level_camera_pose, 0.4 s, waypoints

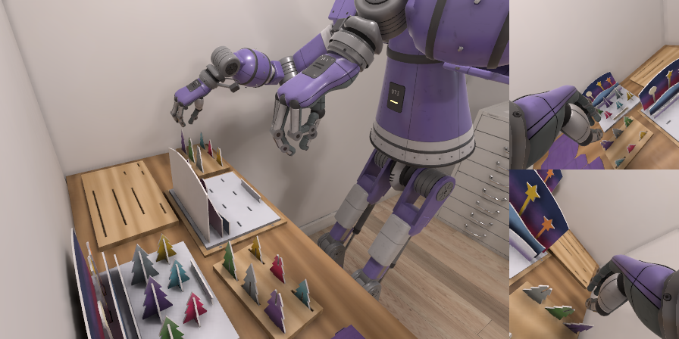R -207 372 905, -24 95 22, -83 -8 -55, 13, tips 15 33 124, 24 60 125, 6 61 125, -10 41 66. L 72 211 433, 0 100 0, 92 0 40, 13, tips 15 -33 124, 24 -61 126, 7 -61 125, -10 -40 66. Base. Camera 1337, 1 52 86, 100 -3 0
R448593476476595522417492445013t500500500i500500500m500500500r500500500 L518553358500600500592500540013t500500500i500500500m500500500r500500500 B500500500

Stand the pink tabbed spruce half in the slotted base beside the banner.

R455607503476595522417492445012 L517593358495600496582506557014
